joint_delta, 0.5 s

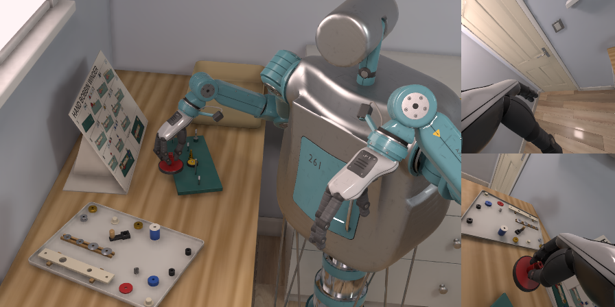R joints -35 18 59 136 57 -79 -11, 224 -482 149, 0 0 -100, 98 -18 0, 8, tips 15 36 124, 24 59 126, 5 59 125. L joints 107 56 -52 116 84 -111 54, 426 266 504, 0 0 -100, -100 0 0, 96, tips 15 12 123, 21 -106 124, 4 -106 125. Torso joints 343. Base. Camera 1133 766 1188, -56 -62 -55, -76 65 5

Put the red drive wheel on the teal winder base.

R394421638384693539231492t502524491i497486495m500489494 L499500499500499500500500
